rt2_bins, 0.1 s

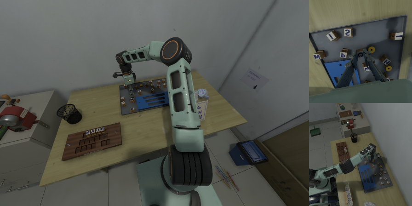R 609 123 41, 0 0 -100, 100 8 0, 21. Base. Camera -5 113 603, 63 -18 -76, -28 -96 0

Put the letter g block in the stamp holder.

0 128 128 130 128 128 128 255 128 128 128
